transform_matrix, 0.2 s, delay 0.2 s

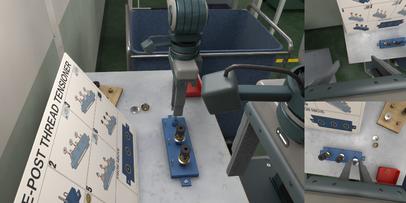R 523 27 88, 0 0 -100, -2 -100 0, 28. L 505 404 245, 0 0 -100, 0 -100 0, 128. Base. Camera 656 531 555, -10 -75 -66, -99 10 2
right matrix: 1.000 -0.017 -0.001 0.523 -0.017 -1.000 0.001 0.027 -0.001 -0.001 -1.000 0.088; gripper: 0.028
left matrix: 1.000 0.001 -0.002 0.505 0.001 -1.000 -0.002 0.404 -0.002 0.002 -1.000 0.245; gripper: 0.128
base: 0.000 0.000 0.000

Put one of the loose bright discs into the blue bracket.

right matrix: 1.000 -0.017 -0.001 0.522 -0.017 -1.000 0.001 0.027 -0.001 -0.001 -1.000 0.079; gripper: 0.000
left matrix: 1.000 0.001 -0.001 0.505 0.001 -1.000 -0.001 0.403 -0.001 0.001 -1.000 0.245
